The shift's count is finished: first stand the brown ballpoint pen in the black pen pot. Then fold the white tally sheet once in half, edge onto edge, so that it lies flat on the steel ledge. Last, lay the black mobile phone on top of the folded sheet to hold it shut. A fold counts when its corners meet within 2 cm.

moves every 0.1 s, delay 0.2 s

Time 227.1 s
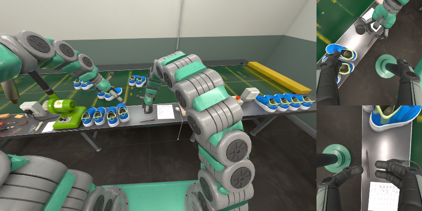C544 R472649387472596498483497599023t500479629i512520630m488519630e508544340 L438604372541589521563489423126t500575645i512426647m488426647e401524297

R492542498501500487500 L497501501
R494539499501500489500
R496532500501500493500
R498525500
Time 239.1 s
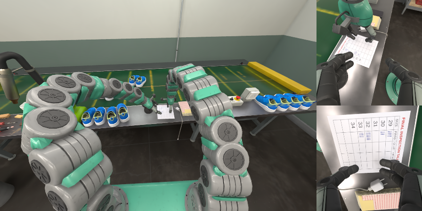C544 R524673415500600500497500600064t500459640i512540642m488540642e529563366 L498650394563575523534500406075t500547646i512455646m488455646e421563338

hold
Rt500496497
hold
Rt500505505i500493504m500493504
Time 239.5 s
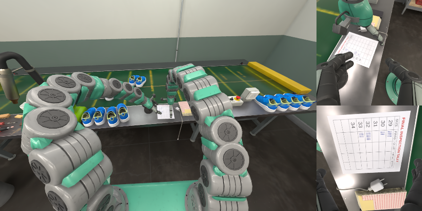C544 R524673415500600500497500600126t500399626i512600630m488601630e529563366 L498650394563575523534500406075t500547646i512455646m488455646e421563338

R500502500t500511510i500487508m500487508
R500504501t500512510i500487508m500487508
R500506501t500503502i500499500m500499500
R499506501t500506504i500496502m500496502
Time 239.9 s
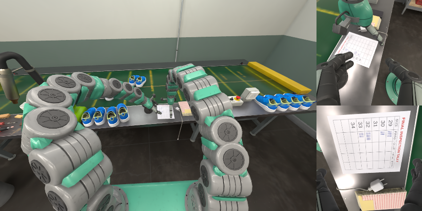C544 R524673415500600500497500600126t500402630i512595633m488596633e529564366 L498650394563575523534500406075t500547646i512455646m488455646e421563338

R499507501t500503503i500498502m500497502
R499507501t500502501i500498501m500498501
R500507500t500505503i500495503m500495503
R500507500t500502501i500501500m500501500
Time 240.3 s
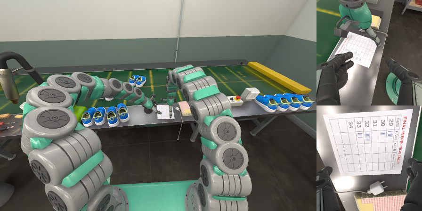C544 R524676415500600500497500600126t500410636i512588637m488589637e529565367 L498650394563575523534500406075t500547646i512455646m488455646e421562338

R499506501t500505503i500498501m500498501
R499504501t500508504i500496502m500496502
Rt500499499i500499500m500499500
Rt500501500i500498501m500498501
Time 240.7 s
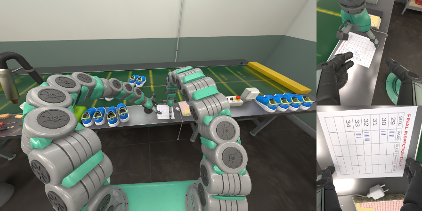C544 R524678416500600500497500600126t500413638i512587638m488588638e529567368 L498650394563575523534500406075t500547646i512455646m488455646e421562338

Rt500503502i500496503m500496503
Rt500507504i500493503m500494503
Ri500494503
R500501500t500494497i500505498m500504499
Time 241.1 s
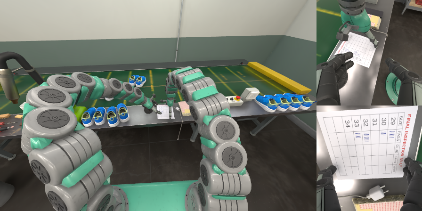C544 R524679416500600500497500600126t500417639i512584640m488584639e529568368 L498650394563575523534500406075t500547646i512455646m488455646e421563338

R500502500t500491496m500506498
R500503500t500491495i500507497m500505498
R500503500i500502498
Rt500500499
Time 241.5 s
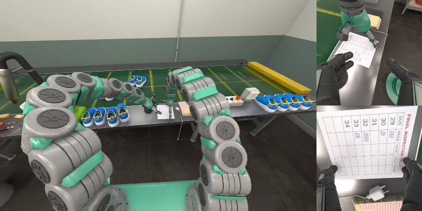C544 R524679416500600500497500600126t500415639i512584641m488585640e529568368 L498650394563575523534500406075t500547646i512455646m488455646e421563338

R500502500t500502501
hold
Ri500501500m500498501
Rt500505503i500497502m500494503
